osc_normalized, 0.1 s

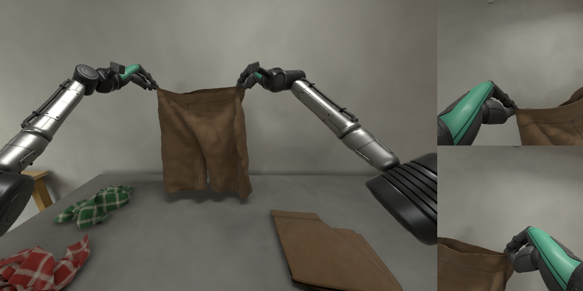R 805 -86 531, 74 47 -48, 55 0 84, 0, tips 12 50 120, 22 55 126, 4 59 126, -12 50 121, -28 51 109. L 806 259 530, 74 -47 -48, -55 -1 -84, 0, tips 13 -46 124, 22 -49 125, 8 -52 127, -12 -47 122, -28 -49 109. Base. Head 0 8. Camera 180 0 490, 95 0 -32, 0 -100 0

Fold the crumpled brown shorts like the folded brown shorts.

[0.042, 0.000, -0.029, -0.006, -0.012, -0.003, 1.00, 0.000, 0.000, 0.000, 0.000, 0.000, 0.000, 0.000, 0.000, 0.000, 0.000, 0.000, 0.000, 0.000, 0.000, 0.000, 0.043, -0.001, -0.028, 0.010, -0.010, 0.009, 1.00, 0.000, 0.000, 0.000, 0.000, 0.000, 0.000, 0.000, 0.000, 0.000, 0.000, 0.000, 0.000, 0.000, 0.000, 0.000, 0.000, 0.000, 0.000, 0.000, 0.000]
